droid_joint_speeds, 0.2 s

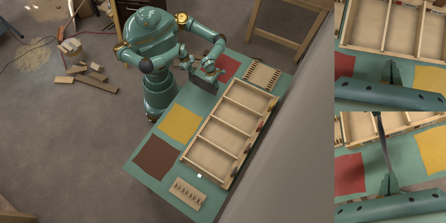R joints 121 -5 -102 108 101 -85 121, 408 119 999, 45 17 -88, 36 -93 1, 2. L joints 85 33 -65 97 101 -129 121, 593 194 999, 38 15 -91, 36 -93 0, 2. Torso joints 285. Base. Camera 1253 -446 2396, -43 16 -89, 51 85 -9

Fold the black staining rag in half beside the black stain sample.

[0.00, 0.01, 0.00, 0.01, 0.00, 0.00, 0.00, 1.00, 0.00, 0.00, 0.00, 0.00, 0.00, 0.00, 0.00, 1.00, 0.000, 0.001, -0.006, 0.00]
